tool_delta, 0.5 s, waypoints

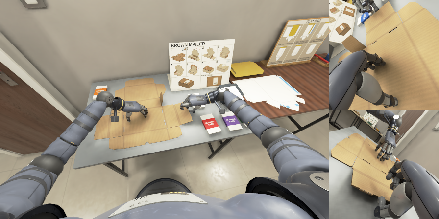R 123 601 430, -49 87 -2, -87 -49 -5, 26, tips 16 18 106, 16 75 108, 6 43 74, -10 40 66, -21 39 59. L -163 610 387, 0 100 1, -93 0 -36, 85, tips 15 0 125, 21 -96 126, 4 -103 125, -12 -100 122, -27 -98 105. Base. Head -6 54. Camera 627, 0 81 59, 100 0 0

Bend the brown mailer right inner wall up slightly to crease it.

R499517494498501500498t500502500i500501500m500500500r500500500l500500500 L501503517495501500502t501501500i500499500m500503501r500499500l500498500 B500500501 E501500
